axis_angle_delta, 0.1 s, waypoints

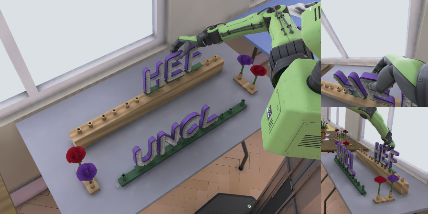R 431 -573 1033, 53 48 -70, 67 -74 0, 24, tips 16 26 124, 21 64 125, 4 64 125, -13 64 122. Base. Camera 383 543 2055, 6 -61 -79, -99 -11 1

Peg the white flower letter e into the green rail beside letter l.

position: 0.7 -0.5 2.8; rotation: 0.51 0.56 0.65 3.8; gripper: 1.0; thumb: 0.3 3.3 -1.3; index: 0.0 -1.8 -0.7; middle: 0.0 -1.1 -0.4; ring: 0.1 -0.4 -0.2
base: 0.0 0.0 0.0
